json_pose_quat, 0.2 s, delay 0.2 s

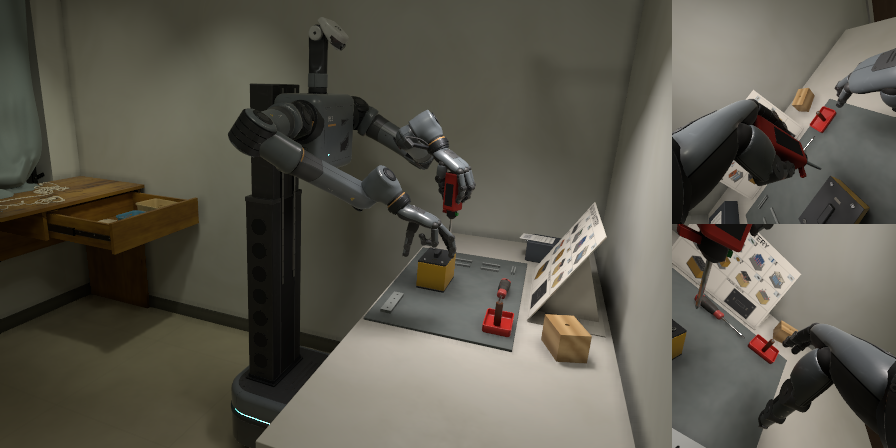R 520 -270 191, 16 1 -99, 98 9 16, 96, tips 17 -13 122, 29 106 123, 6 107 125, -13 40 66. L 536 -106 308, 6 4 -100, -94 34 -4, 36, tips 11 -21 123, 26 -71 124, 6 -74 125, -14 -66 121. Base. Camera 802 -1492 613, -39 88 -28, 91 42 3
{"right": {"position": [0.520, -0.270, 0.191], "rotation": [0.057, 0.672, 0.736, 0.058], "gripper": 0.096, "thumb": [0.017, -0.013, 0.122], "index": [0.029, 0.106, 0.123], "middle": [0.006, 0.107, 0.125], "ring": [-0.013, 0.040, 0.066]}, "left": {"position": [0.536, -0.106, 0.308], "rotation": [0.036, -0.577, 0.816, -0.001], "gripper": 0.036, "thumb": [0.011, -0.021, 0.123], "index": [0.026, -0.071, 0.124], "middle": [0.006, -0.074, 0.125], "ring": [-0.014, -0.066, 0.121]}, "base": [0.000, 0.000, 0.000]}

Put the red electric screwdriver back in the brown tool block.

{"right": {"position": [0.519, -0.271, 0.190], "index": [0.029, 0.106, 0.124], "ring": [-0.013, 0.040, 0.067]}, "left": {"position": [0.536, -0.107, 0.309], "rotation": [0.036, -0.576, 0.816, -0.001], "gripper": 0.020, "thumb": [0.019, -0.054, 0.112], "index": [0.025, -0.052, 0.119], "middle": [0.006, -0.062, 0.121], "ring": [-0.015, -0.065, 0.121]}, "base": [0.004, 0.000, -0.162]}
